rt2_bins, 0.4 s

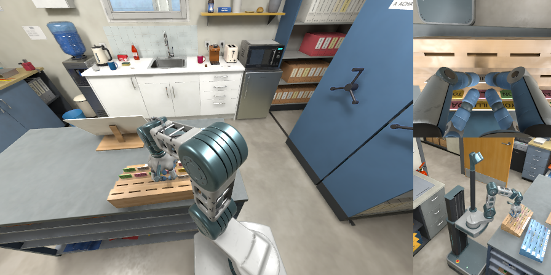R 378 306 130, 0 0 -100, 68 74 0, 21, tips 0 -20 157, 20 0 157, 0 20 157, -20 0 157. Base. Camera 22 156 704, 71 -6 -70, -9 -100 0

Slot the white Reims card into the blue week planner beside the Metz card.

0 128 128 114 128 128 128 236 128 131 128 124 128 128 128 124 128 131 128 128 128 128 128
